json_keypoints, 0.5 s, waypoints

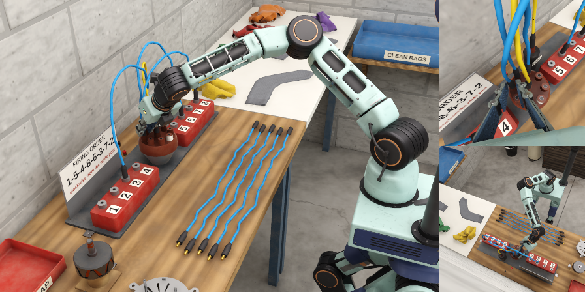R 738 31 144, 55 -30 -78, -50 -87 -2, 23. Base. Camera 52 1094 924, 32 -76 -56, -93 -38 -2
{"arm": {"points": [671.9, 66.9, 237.3, 749.0, 49.4, 144.5, 727.8, 12.3, 143.7]}, "base": [0.0, 0.0, 0.000]}

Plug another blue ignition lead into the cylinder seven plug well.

{"arm": {"points": [632.6, 74.0, 249.8, 701.4, 57.6, 150.5, 684.3, 18.6, 154.3]}}
